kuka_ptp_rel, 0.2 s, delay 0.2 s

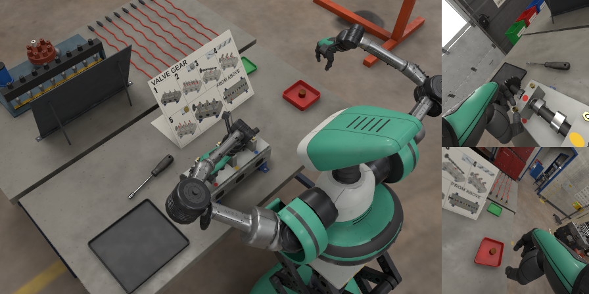R joints 114 87 -80 114 -103 86 -140, 472 -399 250, 0 0 -100, 97 -25 0, 23, tips 15 21 125, 15 73 125, 6 44 74, -10 40 66, -21 39 59. L joints 136 43 -117 125 90 -104 142, 415 196 154, -1 -1 -100, -35 -94 1, 6, tips 18 -32 106, 18 -62 108, 6 -43 74, -10 -40 66, -21 -39 60. Torso joints 226. Base. Camera -263 698 1404, 47 -38 -80, -65 -76 -2

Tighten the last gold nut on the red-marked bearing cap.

R: PTP_REL {A1 -0.01, A2 0.09, A3 0.01, A4 0.02, A5 0.03, A6 -0.04, A7 -0.05}
R: GRIP(22.6)
L: PTP_REL {A1 1.50, A2 -3.69, A3 -3.75, A4 -5.50, A5 9.01, A6 0.65, A7 8.70}
L: GRIP(2.8)
L: SET_thumb({thumb_x 1.1, thumb_y 5.0, thumb_z 0.2})
L: SET_index({index_x 1.0, index_y 2.4, index_z 1.1})
